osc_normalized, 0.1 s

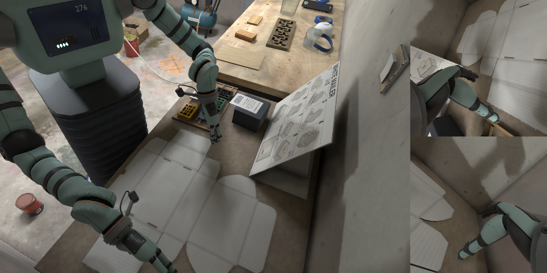R 680 -141 71, 45 10 -89, 87 18 46, 81, tips 13 -10 103, 18 89 104, 3 90 105. L 435 212 85, -24 2 -97, -96 10 24, 81, tips 13 10 103, 18 -89 104, 3 -89 105. Base. Camera 819 -175 665, -47 47 -75, 66 75 6

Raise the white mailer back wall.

[0.000, 0.000, 0.000, 0.000, 0.000, 0.000, -1.00, 0.000, 0.000, 0.000, 0.000, 0.000, 0.000, 0.000, 0.000, 0.000, 0.000, 0.000, 0.000, 0.000, 0.000, 0.000, -0.91, 0.000, 0.000, 0.000, -0.006, 0.000, 0.000, 0.000, 0.137, -0.031, 0.000, 0.000, 0.000]
